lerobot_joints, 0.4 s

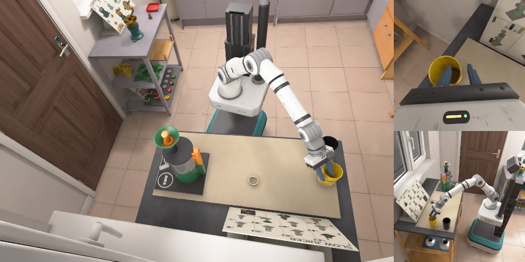R joints -51 39 74 7 28 -5, 543 610 110, 36 53 -77, 79 -61 -5, 38. Torso joints 331. Camera 1062 407 1153, -44 -34 -83, -39 91 -16
{"j1.pos": -50.8, "j2.pos": 38.7, "j3.pos": 73.8, "j4.pos": 6.7, "j5.pos": 28.2, "j6.pos": -5.4, "grip.pos": 34, "t1.pos": 330.7}

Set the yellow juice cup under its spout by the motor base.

{"j1.pos": -50.8, "j2.pos": 40.0, "j3.pos": 73.0, "j4.pos": 6.8, "j5.pos": 27.6, "j6.pos": -5.4, "grip.pos": 34, "t1.pos": 330.7}
